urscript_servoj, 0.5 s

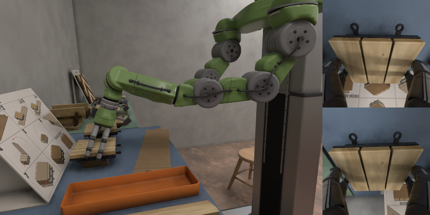R joints -2 39 11 67 141 117 49, 726 -177 858, 38 3 -93, -7 100 0, 126, tips 18 -78 144, 18 78 143, -18 77 145, -18 -76 145. L joints -13 33 40 34 143 104 70, 728 65 857, 37 -1 -93, 1 100 0, 126, tips 18 77 144, 18 -78 143, -18 -76 145, -18 77 145. Torso joints 606. Base. Camera 626 776 1125, -19 -96 -19, -98 20 -4
servoj([-0.0270, 0.6883, 0.1924, 1.1764, 2.4695, 2.0484, 0.8493]) # right
rq_move(0) # right
set_thumb([0.018, -0.078, 0.144]) # right
set_index([0.018, 0.078, 0.143]) # right
set_middle([-0.018, 0.077, 0.145]) # right
set_ring([-0.018, -0.076, 0.145]) # right
servoj([-0.2330, 0.5767, 0.7035, 0.5925, 2.4957, 1.8072, 1.2196]) # left
rq_move(0) # left
set_thumb([0.018, 0.077, 0.144]) # left
set_index([0.018, -0.078, 0.143]) # left
set_middle([-0.018, -0.076, 0.145]) # left
set_ring([-0.018, 0.077, 0.145]) # left
set_torso([0.606])
set_base([0.000, 0.000, 0.0000])

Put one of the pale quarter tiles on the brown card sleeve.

servoj([-0.0265, 0.6927, 0.2113, 1.1803, 2.4476, 2.0876, 0.8266]) # right
rq_move(2) # right
set_thumb([0.018, -0.061, 0.149]) # right
set_index([0.018, 0.053, 0.151]) # right
set_middle([-0.018, 0.047, 0.152]) # right
set_ring([-0.018, -0.044, 0.152]) # right
servoj([-0.2348, 0.5814, 0.7243, 0.5917, 2.4792, 1.8385, 1.2047]) # left
rq_move(3) # left
set_thumb([0.018, 0.064, 0.148]) # left
set_index([0.018, -0.053, 0.151]) # left
set_middle([-0.018, -0.048, 0.152]) # left
set_ring([-0.018, 0.048, 0.152]) # left
set_base([0.000, 0.000, -0.0001])
